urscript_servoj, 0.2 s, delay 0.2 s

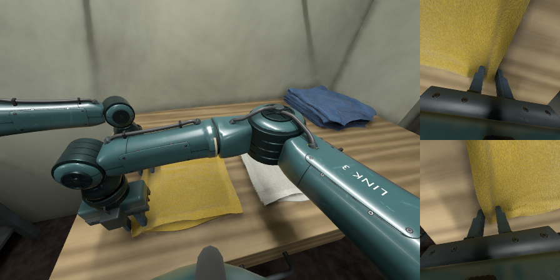R joints 92 -20 -93 84 92 -91 90, 289 176 797, 3 -7 -100, 24 -97 8, 24. L joints 106 48 -113 105 99 -73 -112, 453 204 797, 1 -7 -100, -23 97 -7, 24. Torso joints 241. Base. Head 0 38. Camera 115 0 1181, 79 0 -61, 0 -100 0
servoj([1.6006, -0.3454, -1.6292, 1.4650, 1.5982, -1.5808, 1.5702]) # right
rq_move(199) # right
servoj([1.8505, 0.8300, -1.9695, 1.8406, 1.7334, -1.2791, -1.9595]) # left
rq_move(199) # left
set_torso([0.241])
set_base([0.000, 0.000, 0.0000])
set_head([0.0016, 0.6633])

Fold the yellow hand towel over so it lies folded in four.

servoj([1.5929, -0.3304, -1.6334, 1.4769, 1.5979, -1.5759, 1.5671]) # right
rq_move(217) # right
servoj([1.8415, 0.8107, -1.9701, 1.8272, 1.7329, -1.2804, -1.9535]) # left
rq_move(218) # left
set_base([0.000, 0.000, 0.0001])
